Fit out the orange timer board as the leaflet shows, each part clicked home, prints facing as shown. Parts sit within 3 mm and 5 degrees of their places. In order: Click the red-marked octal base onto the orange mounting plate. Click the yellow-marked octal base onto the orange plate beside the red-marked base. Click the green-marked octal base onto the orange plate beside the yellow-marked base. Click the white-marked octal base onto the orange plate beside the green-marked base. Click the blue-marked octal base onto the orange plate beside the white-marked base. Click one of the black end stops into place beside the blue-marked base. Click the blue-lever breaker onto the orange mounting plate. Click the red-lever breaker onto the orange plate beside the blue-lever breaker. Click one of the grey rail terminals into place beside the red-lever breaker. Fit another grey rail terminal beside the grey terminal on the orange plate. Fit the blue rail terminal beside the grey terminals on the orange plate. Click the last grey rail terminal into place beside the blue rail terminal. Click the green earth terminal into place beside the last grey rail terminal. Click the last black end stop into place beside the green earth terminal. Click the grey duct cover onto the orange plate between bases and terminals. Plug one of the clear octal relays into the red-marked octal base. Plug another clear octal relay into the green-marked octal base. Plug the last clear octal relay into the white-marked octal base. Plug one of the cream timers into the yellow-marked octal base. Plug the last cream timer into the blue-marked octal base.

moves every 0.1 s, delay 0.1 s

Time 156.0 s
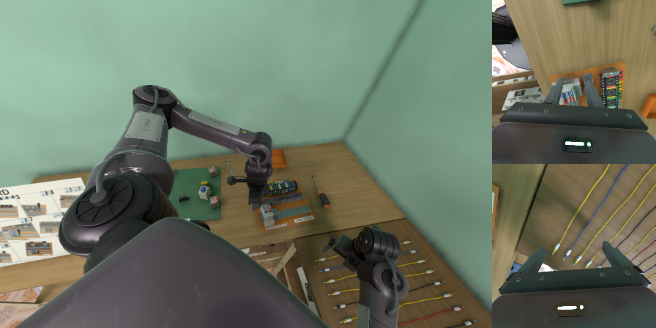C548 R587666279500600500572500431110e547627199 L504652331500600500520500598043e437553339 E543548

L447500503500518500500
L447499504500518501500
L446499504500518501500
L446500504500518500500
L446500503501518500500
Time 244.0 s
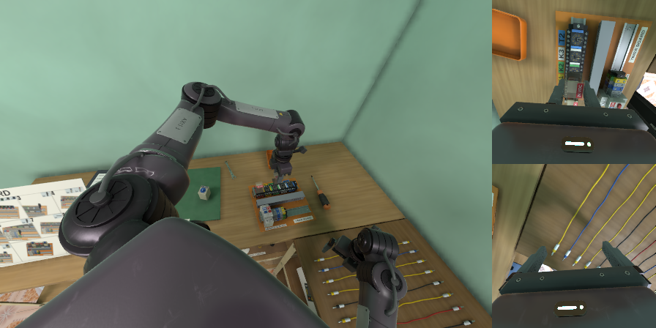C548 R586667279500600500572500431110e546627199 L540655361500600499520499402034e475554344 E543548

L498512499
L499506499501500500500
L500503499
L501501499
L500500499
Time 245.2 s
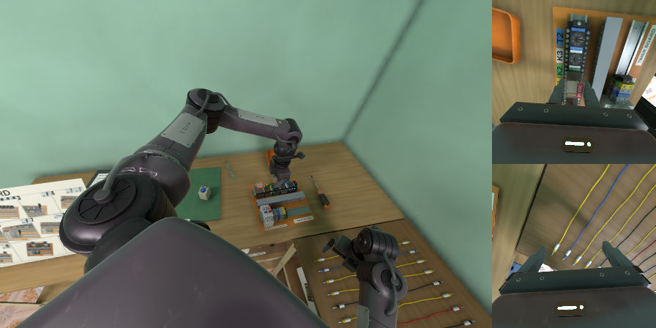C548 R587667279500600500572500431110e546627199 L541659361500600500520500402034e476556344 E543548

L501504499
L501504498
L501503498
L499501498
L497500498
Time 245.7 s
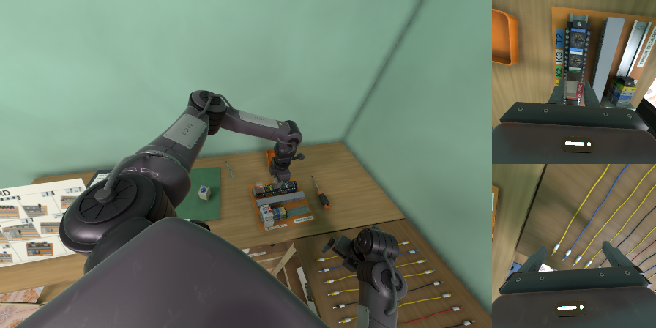C548 R587667279500600500572500431110e546627199 L541661361500600500520500402034e477557344 E543548

L496500498
L497501498
hold
L501500499
L502500499
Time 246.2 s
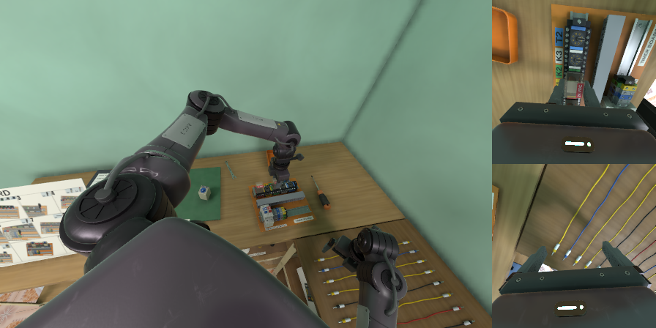C548 R587667279500600500572500431110e547627199 L540661361500600500520500402034e477557344 E543548

L502500499
L502502499
L501505499
L500510499
L500514499
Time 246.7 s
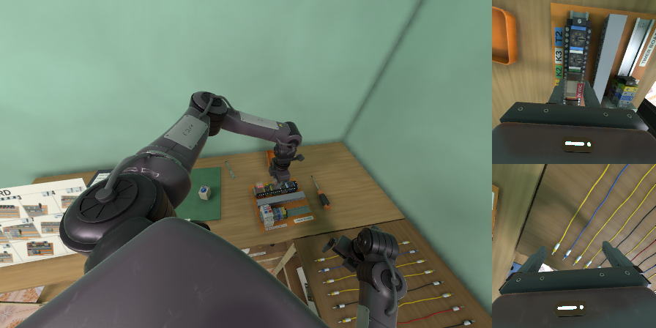C548 R587667279500600500572500431110e547627199 L541663361499600500520500402034e478558344 E543548

L500513499
hold
hold
L500508499
L500503499
L500498499
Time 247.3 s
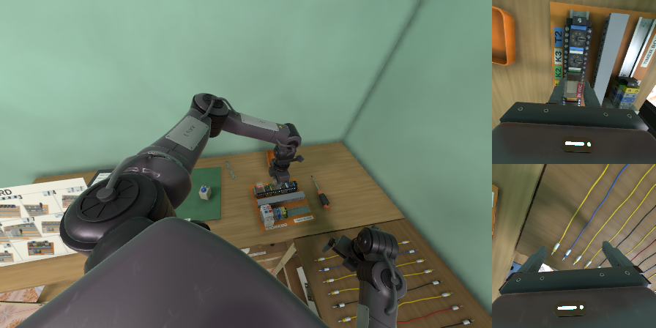C548 R587667279500600500572500431110e547627200 L541664362500600500520500402034e479559344 E543548

L500497499
hold
hold
L501497499500500500514
hold
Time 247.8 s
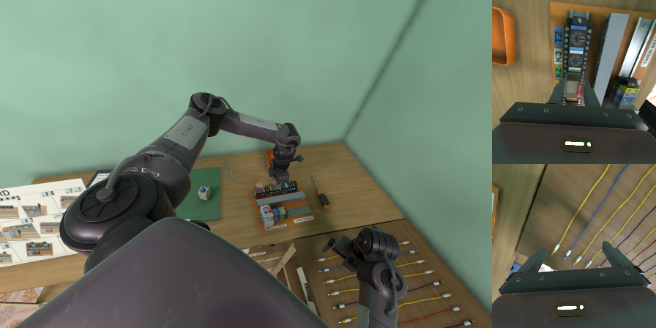C548 R587666279500600500572500431110e547627199 L540663361500600500520500402034e478558343 E543548

hold
hold
hold
hold
L499493498
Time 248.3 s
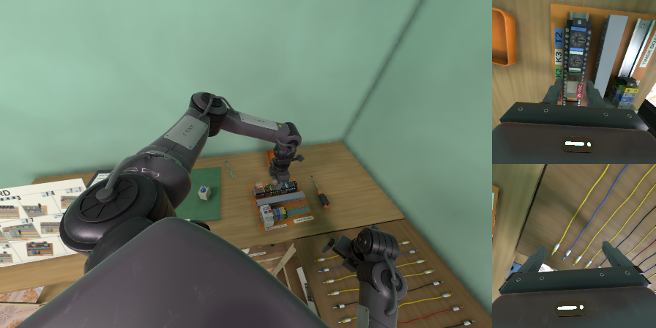C548 R587667279500600500572500431110e546627199 L541663361500600500520500402048e478558343 E543548

L498481498
L488474500500496500500
L470476502500489500500
L455484505500484500500e459490502
L449493507500483500500
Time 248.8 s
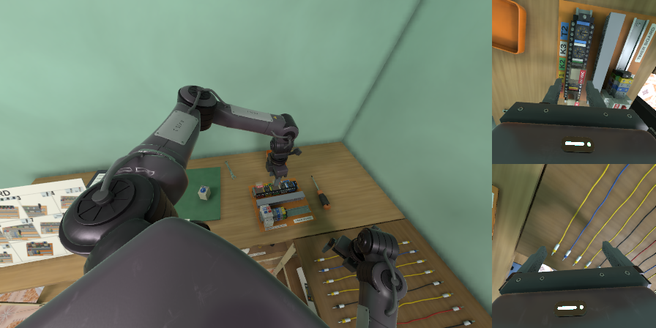C548 R586667279500600500572500431110e546627199 L529653363500600500534500406048e463553345 E543548

L447499506500482500500
L447500506500482500500
L448499506500482500500
L448499506500483500500
L447499506500483501500
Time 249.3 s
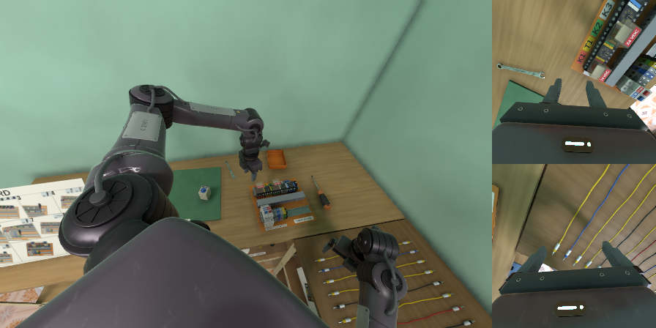C548 R587667279500600500572500431110e547627199 L503652367501600500561500420048e438553340 E543548

L446499506500482501500
L447499506500482500500
L447499506500482500500
L447499506500483500500
L447499506500483500500
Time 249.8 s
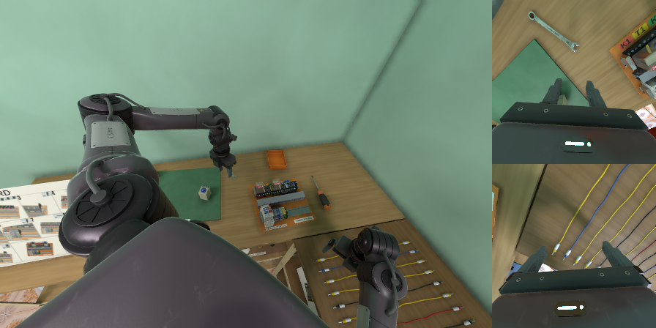C548 R587667279500600500572500431110e547627199 L471652371501600500585500448048e419554328 E543548

L448499506500482501500
L448499506500482501500
L448499507500483500500e484503481
L447499507501483500500e486505483
L447499506500482500500e489504486
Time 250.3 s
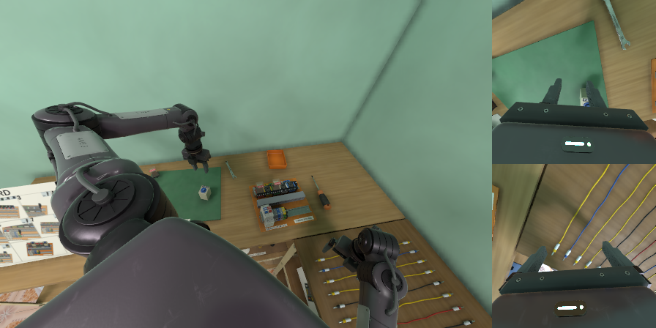C548 R587666279500600500572500431110e547627199 L442652376500600500598500479048e407554317 E543548

L448499506500482500500
L447499506500483501500
L447499506500483501500
L448499506501482500500
L447499506501482500500
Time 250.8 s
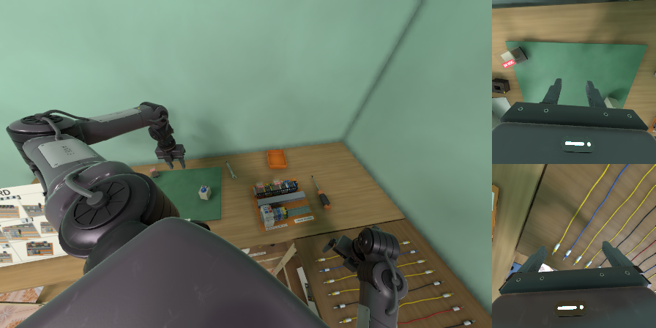C548 R587666279500600500572500431110e547627199 L413652380501600500599499513048e404555313 E543548

L447498506500483501500
L448499506500483501500
L454500506500484500500
L463502504500487500500
L476503502501491501500
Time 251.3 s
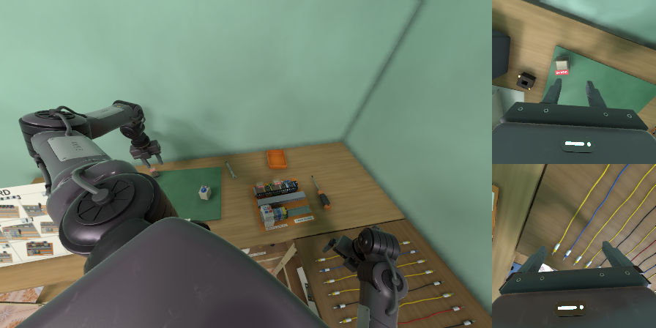C548 R588666279500600500572500431110e548627199 L387653384501600499591499542048e410554319 E543548

L487503500501495501500
L494503499
L499502499500499500500
hold
hold
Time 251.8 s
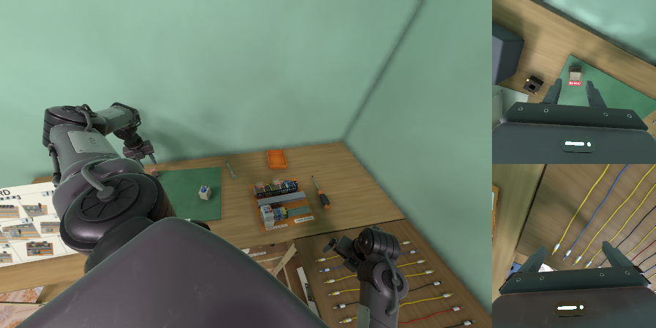C548 R588666279500600500572500431110e547627199 L384655385501600500588500547048e412555322 E543548

hold
hold
hold
L501498497
hold
L501498497
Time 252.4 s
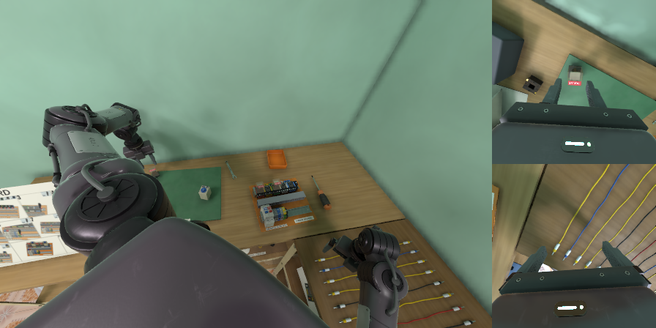C548 R588666279500600500572500431110e547627199 L384655385500600500588500547048e411555321 E543548

hold
hold
L501492498500496500500
L501485498500490500500
L500486498501479500500
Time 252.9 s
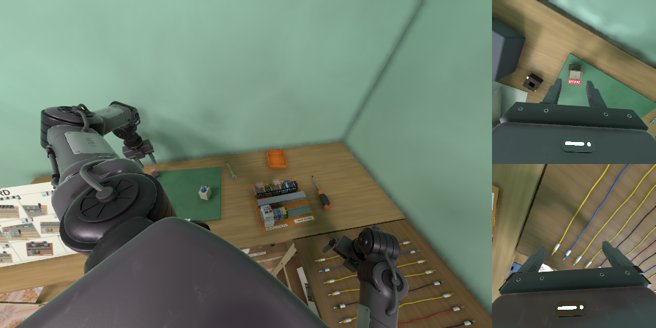C548 R588666279500600500572500431110e547627199 L384652385500600500585500553048e410554320 E543548

L500489497500470500500
L501491498500466500500
L503493499500466500500
L502499498500466500500
L501504498500465500500
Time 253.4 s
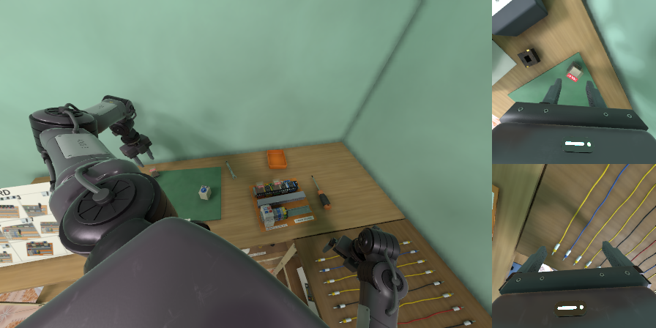C548 R588666279500600500572500431110e547627199 L384649385500600500538500592048e409554319 E543548

L501507498500465500500
L500507498500465501500
L501506498500466500500
L501506498500467500500
L500505498500472500500
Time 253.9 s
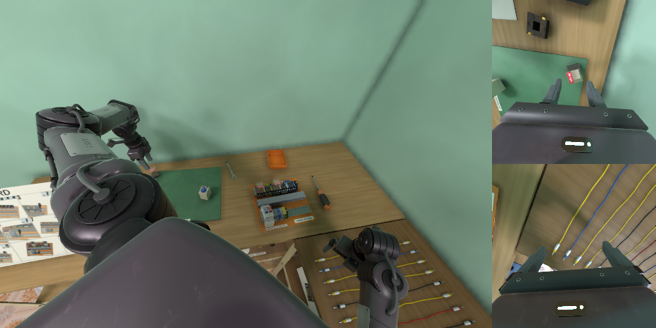C548 R588666279500600500572500431110e547627199 L384653385500600500474500597048e410555320 E543548

L500503498500478500500
L500501498500486500500
L501500498501493500500
L501499498501497500500
L500499498500498500500
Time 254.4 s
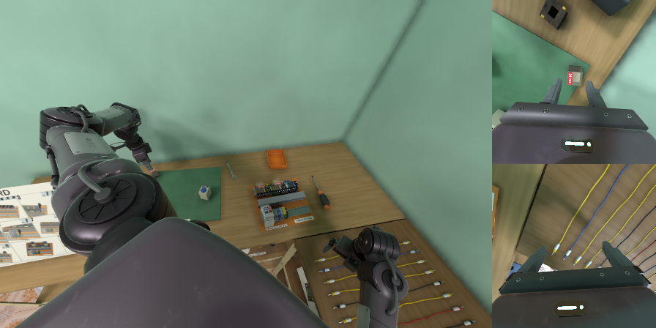C548 R588666279500600500572500431110e547627199 L384655385500600500451500587048e410555320 E543548

hold
hold
hold
L500507498
L500517498
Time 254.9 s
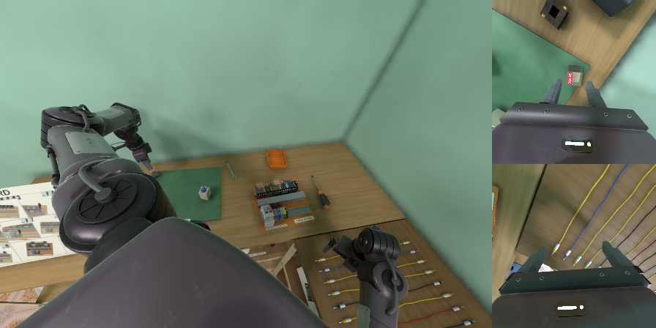C548 R588666279500600500572500431110e547627199 L384658385500600500451500587048e412555321 E543548

L501522499
L501522499
L501515498
L500507497
L500502498
